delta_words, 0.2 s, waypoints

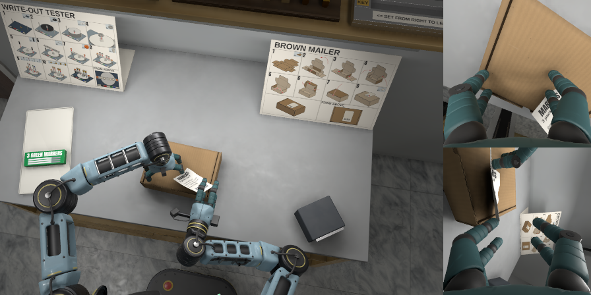R -59 1186 280, 20 44 88, 11 -90 42, 53, tips 19 -37 131, 19 32 131, -19 32 131, -19 -33 131. L -217 1248 363, -8 100 -1, 97 8 25, 94, tips 19 57 132, 19 -53 133, -19 -53 133, -19 58 131. Base. Camera 2165, -2 94 33, 100 2 0

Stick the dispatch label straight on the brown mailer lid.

R right 76 up 15 away 6 tipaway 3 tipright 1 open 7t500498500i500505501m500504500r500497500 L left 5 down 5 near 16 tipnear 1 tipleft 1 open 5t499502499i500494498m500494498r500501499 B500500500
